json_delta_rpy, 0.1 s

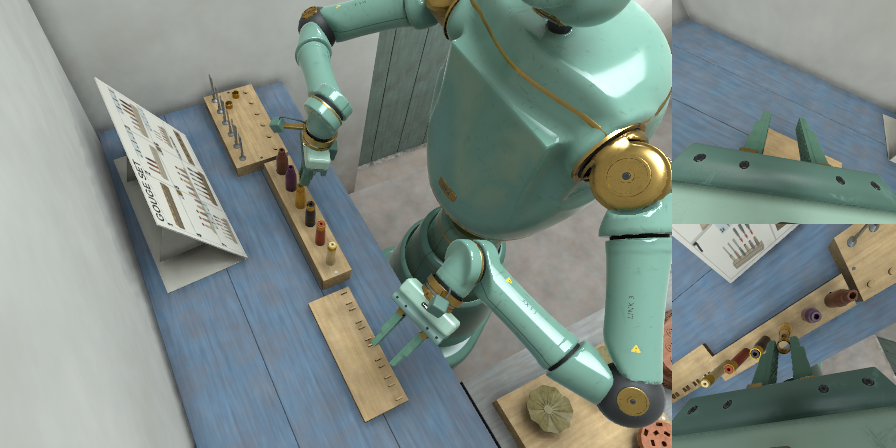R 399 -182 923, 19 -7 -98, -35 -94 -1, 18. L 438 246 964, 78 19 -60, 25 -97 1, 36. Base. Camera 688 425 1814, -28 -45 -85, -89 45 6

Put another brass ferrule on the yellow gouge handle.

{"right": {"position": {"x": 2.0, "y": -0.9, "z": -3.0}, "grip": 0.00}}
